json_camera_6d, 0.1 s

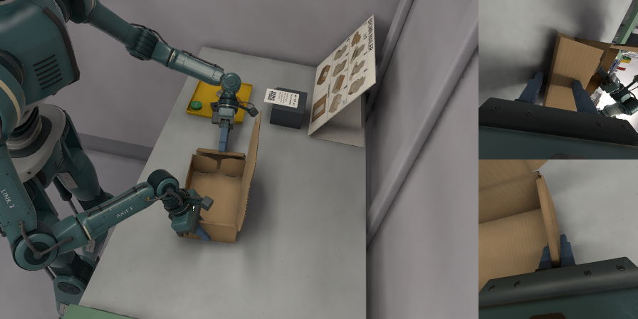R -89 197 1171, 44 66 61, -10 71 -69, 9. L -52 -32 1375, -12 99 -9, 0 -9 -100, 54. Base. Camera 1016, 8 -69 -72
{"right": {"position": [-0.089, 0.197, 1.171], "rotation": [0.892, -0.241, -0.384, -0.104, 0.715, -0.691], "gripper": 0.009}, "left": {"position": [-0.052, -0.032, 1.375], "rotation": [0.993, 0.122, -0.010, 0.001, -0.087, -0.996], "gripper": 0.054}, "base": [0.000, 0.000, 0.000]}

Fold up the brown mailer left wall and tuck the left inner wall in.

{"right": {"position": [-0.089, 0.197, 1.176], "rotation": [0.883, -0.248, -0.398, -0.107, 0.720, -0.686], "gripper": 0.000}, "left": {"position": [-0.051, -0.031, 1.358], "rotation": [0.998, 0.064, -0.008, -0.003, -0.072, -0.997], "gripper": 0.055}, "base": [0.000, 0.000, 0.000]}
